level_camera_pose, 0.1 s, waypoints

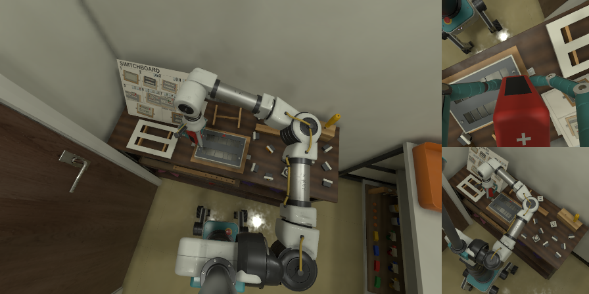R -107 761 335, -5 100 1, -36 -3 93, 39, tips 0 -27 197, 27 13 199, -15 13 197. Base. Camera 954, 0 93 36, 100 0 0
R473690334495600501464497593039t500500500i500500500m500500500 B500500500

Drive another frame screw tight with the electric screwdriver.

R473691334495600501464497593024t500530490i458472479m533478482
